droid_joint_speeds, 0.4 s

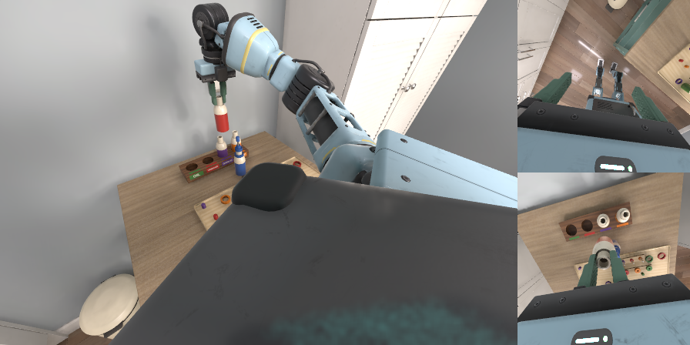R joints 113 60 -73 65 -101 108 27, 521 -547 1195, 12 -6 -99, -41 -91 1, 23. L joints 125 32 -69 110 120 -113 87, 341 132 1274, 0 0 -100, 0 -100 0, 110. Torso joints 491. Base. Head -60 42. Camera 90 -73 1422, 37 -64 -67, -87 -50 0

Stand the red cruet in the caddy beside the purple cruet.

[-0.22, -0.46, -0.06, -0.60, -0.11, -0.37, -0.11, 1.00, 0.00, 0.00, 0.00, 0.00, 0.00, 0.00, 0.00, 0.00, 0.000, 0.000, 0.000, 0.000, 0.00, 0.00]
